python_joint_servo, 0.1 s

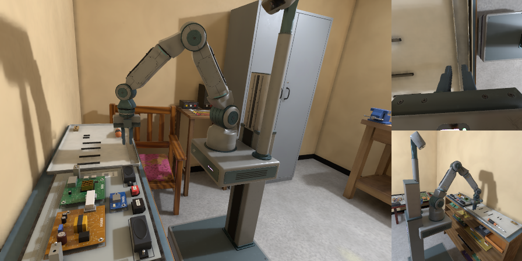R joints -14 28 -28 115 19 42 -117, 500 -73 56, -1 1 -100, -100 -1 1, 18. Torso joints 485. Base. Camera 575 871 417, -38 -88 -30, -93 37 9
arm.servo_j([-0.237, 0.484, -0.494, 2.008, 0.340, 0.741, -2.042])
arm.gripper.move(0.018)
torso.move(0.485)
base.move(0.000, 0.000, 0.000)

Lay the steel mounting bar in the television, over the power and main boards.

arm.servo_j([-0.184, 0.508, -0.509, 2.004, 0.370, 0.727, -2.129])
arm.gripper.move(0.011)
